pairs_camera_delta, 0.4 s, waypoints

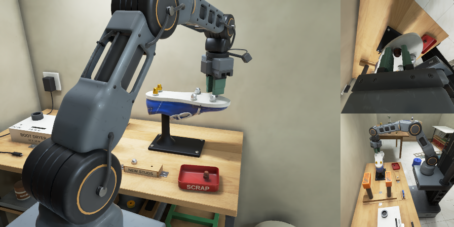R 142 -76 825, 0 93 38, 44 34 -83, 23. Base. Camera 1203, -1 -92 -39

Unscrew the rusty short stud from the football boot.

position x=+0 y=+1 z=+0 rotation rx=+0.1 ry=+9.7 rz=+4.1 | base forward=+0 left=+0 turn_left=+0.0
